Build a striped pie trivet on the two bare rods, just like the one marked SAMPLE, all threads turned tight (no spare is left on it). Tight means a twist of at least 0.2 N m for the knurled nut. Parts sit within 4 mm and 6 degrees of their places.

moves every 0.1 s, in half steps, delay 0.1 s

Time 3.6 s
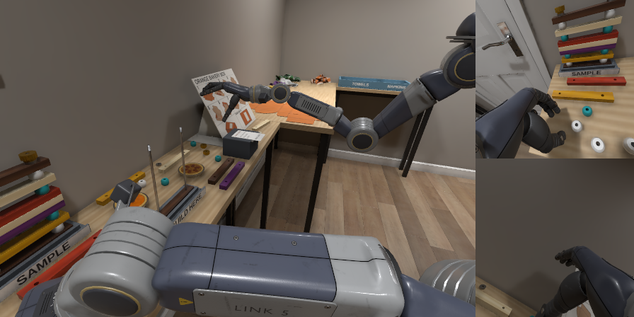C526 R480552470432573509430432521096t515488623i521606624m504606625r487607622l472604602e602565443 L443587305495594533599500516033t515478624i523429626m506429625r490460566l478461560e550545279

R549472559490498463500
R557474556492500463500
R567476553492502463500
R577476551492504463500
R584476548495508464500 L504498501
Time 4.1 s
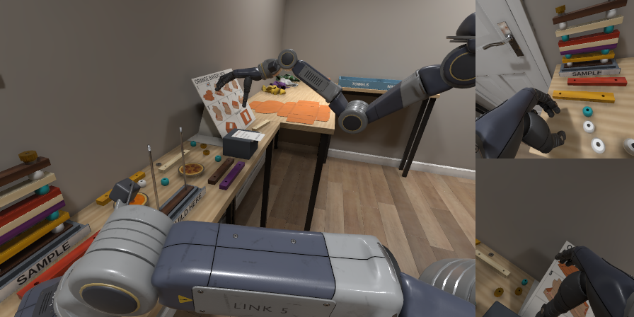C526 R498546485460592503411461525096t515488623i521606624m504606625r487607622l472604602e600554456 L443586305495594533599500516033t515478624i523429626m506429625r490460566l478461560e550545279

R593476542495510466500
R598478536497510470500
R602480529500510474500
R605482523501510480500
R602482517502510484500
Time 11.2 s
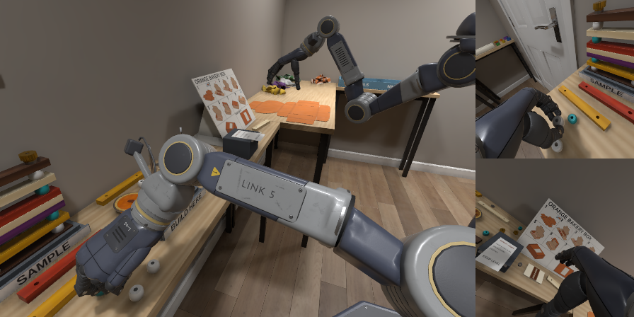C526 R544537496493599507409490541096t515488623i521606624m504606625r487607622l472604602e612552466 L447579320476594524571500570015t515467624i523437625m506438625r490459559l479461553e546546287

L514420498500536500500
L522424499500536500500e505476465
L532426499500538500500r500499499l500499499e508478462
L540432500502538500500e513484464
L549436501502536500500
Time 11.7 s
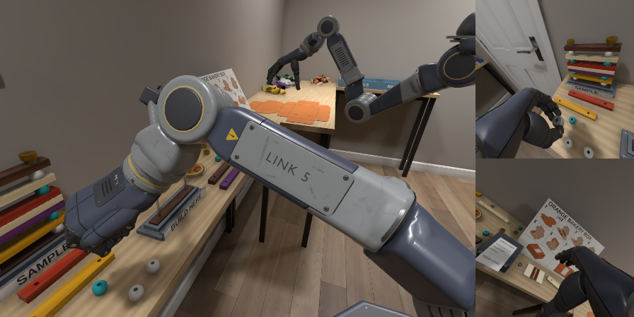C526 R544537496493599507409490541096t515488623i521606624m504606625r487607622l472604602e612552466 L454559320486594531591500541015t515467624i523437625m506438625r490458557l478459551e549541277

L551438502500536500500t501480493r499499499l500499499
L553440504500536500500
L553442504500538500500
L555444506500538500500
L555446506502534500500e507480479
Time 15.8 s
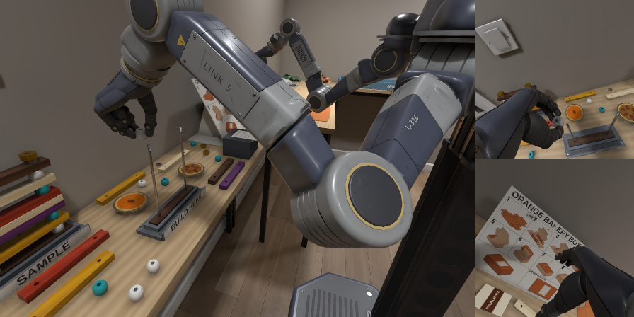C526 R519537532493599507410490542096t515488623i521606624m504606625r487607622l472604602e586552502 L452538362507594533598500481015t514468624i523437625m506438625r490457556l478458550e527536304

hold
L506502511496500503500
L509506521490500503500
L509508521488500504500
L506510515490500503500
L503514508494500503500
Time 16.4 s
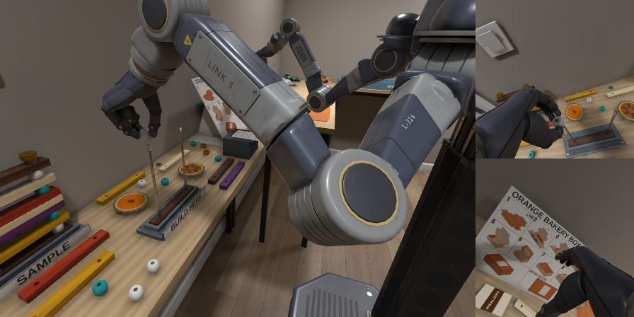C526 R519537532493599507410490542096t515488623i521606624m504606625r487607622l472604602e586552502 L453539366504596527598501481015t514468624i523437625m506438625r490457556l478458550e526536305

L502516502
L502516498
L504514497
hold
hold
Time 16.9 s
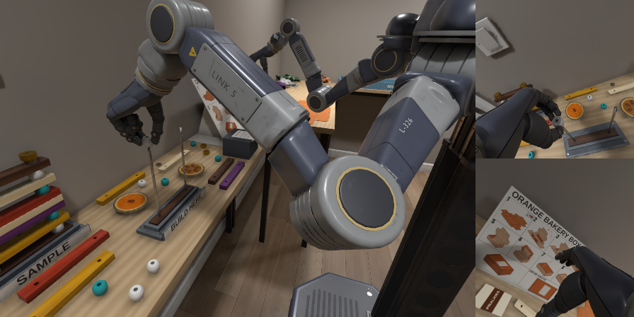C526 R519537532493599507410490542096t515488623i521606624m504606625r487607622l472604602e586552502 L453544366504597526598501481015t514468624i523437625m506438625r490457556l478458550e527539305

L502498500
hold
L502502500
L502514500
L502530500
L502554500e518528499
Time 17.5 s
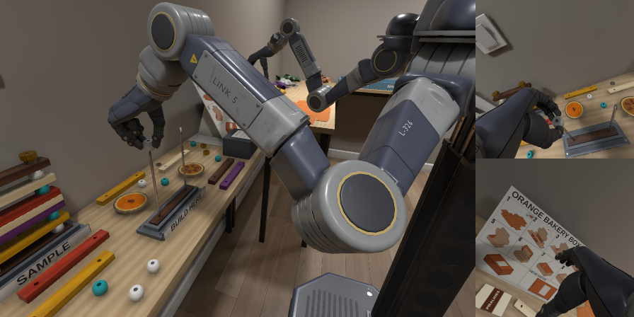C526 R519537532493599507410490542096t515488623i521606624m504606625r487607622l472604602e586552502 L453547366504597526598501481015t514468624i523437625m506438625r490457556l478458550e528541306

L504574499e524538500
L504584499e529546506
L502586500e528546510
L502586498e528544510
L502584500e528542512
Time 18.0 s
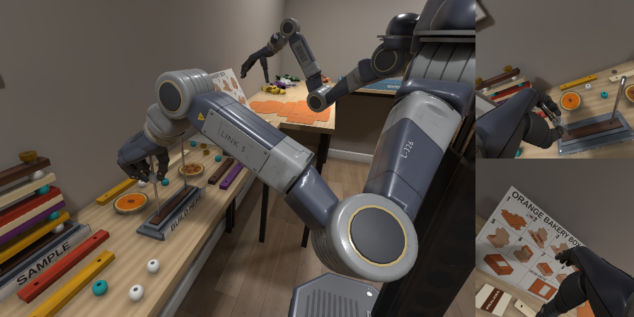C526 R519537532493599507410490542096t515488623i521606624m504606625r487607622l472604602e586552502 L453570366504597526598501481015t514468624i523437625m506438625r490457556l478458550e536553307

L502576500e524534513
L504566499
L504552499
L502540500
L502528500
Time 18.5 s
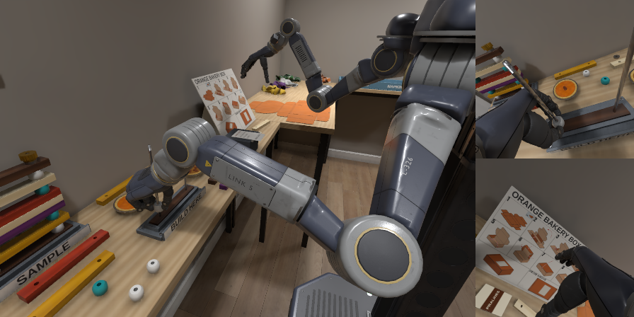C526 R519537532493599507410490542096t515488623i521606624m504606625r487607622l472604602e586552502 L453586366504597526598501481015t514468624i523437625m506438625r490457556l478458550e542560310

L502516500
hold
L502500498
hold
hold
hold
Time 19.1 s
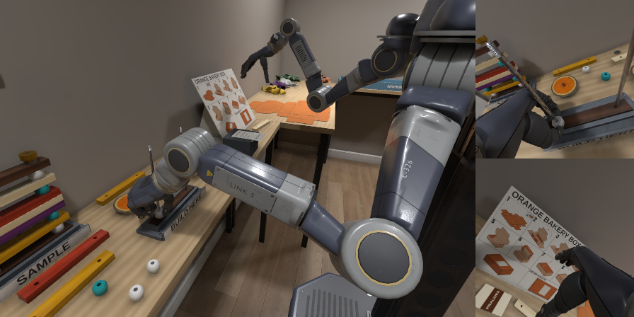C526 R519537532493599507410490542096t515488623i521606624m504606625r487607622l472604602e586552502 L453589366504597526598501481015t514468624i523437625m506438625r490457556l478458550e543561310

hold
Lt501490497i499506498m500505498
Lt501500500i500501500m500501500
Lt500501500i500499500m500498500
Lt500502500i500497500m500497500
Lt499503500i500496500m500496500
Lt500507500i500492500m500492500r500501502l500501501
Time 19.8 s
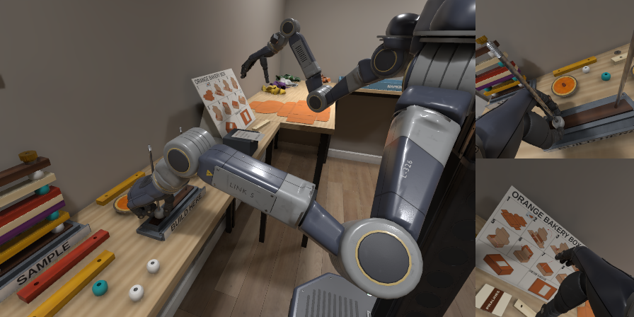C526 R519537532493599507410490542096t515488623i521606624m504606625r487607622l472604602e586552502 L453589366504597526598501481020t515471624i523435625m506436625r490457556l478458550e543561310

Li500495500r500500504l501502505
Lr500501504l500501504
Lr500503504l501502504
Lm501500500r500502504l501501504
L499492494i501500500r500501504l501501504
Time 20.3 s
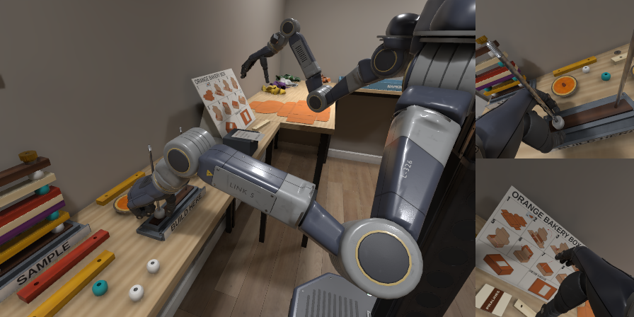C526 R519537532493599507410490542096t515488623i521606624m504606625r487607622l472604602e586552502 L453589366504597526598501481033t515477624i523429625m506428625r490459561l478461555e543561310

L495480483r500499503
L492470459500506500500r500500502l500500502
L491470429504514497500r500500502
L494478406506520497500e503472467
L501492397506524499500e509476468
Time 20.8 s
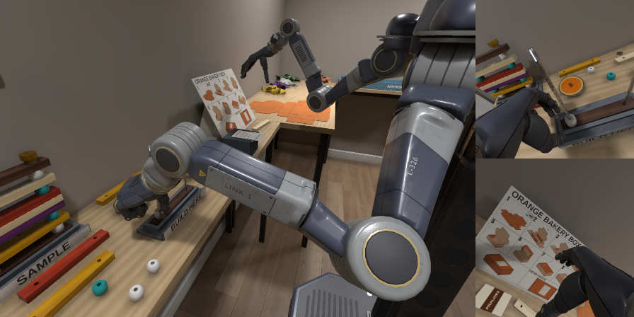C526 R519537532493599507410490542096t515488623i521606624m504606625r487607622l472604602e586552502 L451583355507596527597500475033t515477624i524429625m507429625r490459566l479461559e543557305

L506504394506524499500e506480475
L506510396506524497500
L505508400504524497500
L504510408504522497500
L505508426504516497500
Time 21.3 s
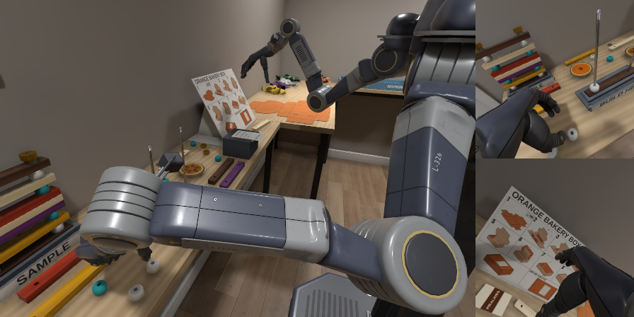C526 R519537532493599507410490542096t515488623i521606624m504606625r487607622l472604602e586552502 L452584327515594529589500454033t515477624i524429625m507429625r490459566l478461560e542550300

L505504451
L502502473498504500500
hold
L502498500
hold
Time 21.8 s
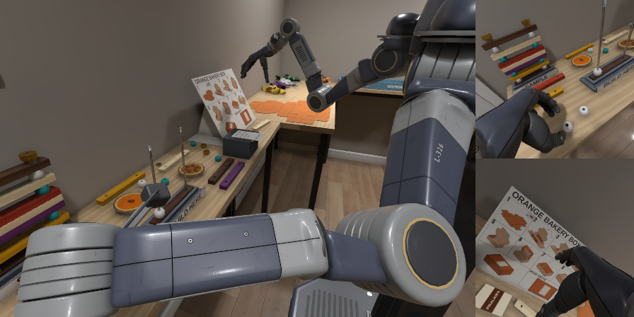C526 R519537532493599507410490542096t515488623i521606624m504606625r487607622l472604602e586552502 L452586318518594529586500448033t515477624i524429625m507429625r490459566l478461560e540548299

hold
L505512505
L508528511
L510538513
L510538513e509514505
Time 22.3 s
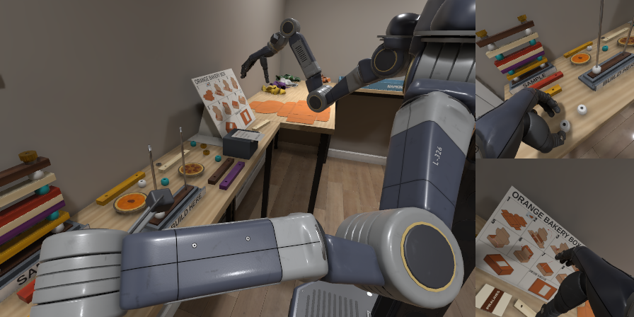C526 R519537532493599507410490542096t515488623i521606624m504606625r487607622l472604602e586552502 L453591319518594529586500449033t515477624i524429625m507429625r490459566l478461560e541551300

L508528511
L507516505
L505506503
hold
hold
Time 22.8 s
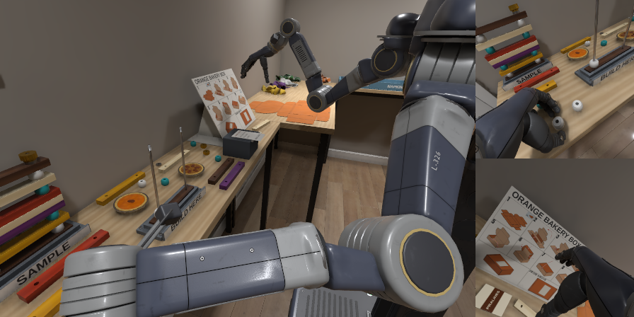C526 R519537532493599507410490542096t515488623i521606624m504606625r487607622l472604602e586552502 L454596321518594529586500449033t515477624i524429625m507429625r490459566l478461560e542552301

hold
L502498500t500492500i500507500m500509500
Lt501498500i499500500m500501500
Lt501490498i499504499m499504498r500500498l500500499
Lt500496500i500504500m500506500r500501500l501500500
Lt500497500i500503500m500504500
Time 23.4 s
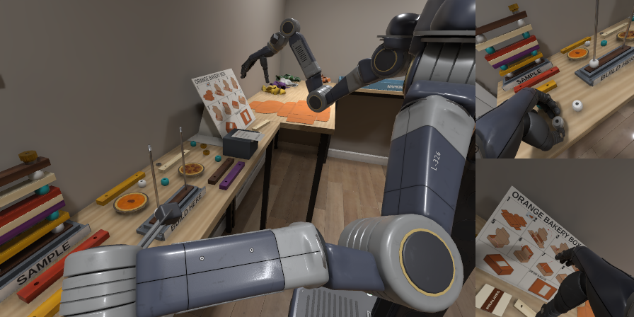C526 R519537532493599507410490542096t515488623i521606624m504606625r487607622l472604602e586552502 L454596321518594529586500449020t515469623i523434625m506434625r490460565l479461559e542552301

Lt500504501i500503501m500500501r500500501
Li500504500m500497500
hold
Lt500491498i500502499m500505498r500500499l500500499
Lt501482495i499505498m499510497r500500497l500500498
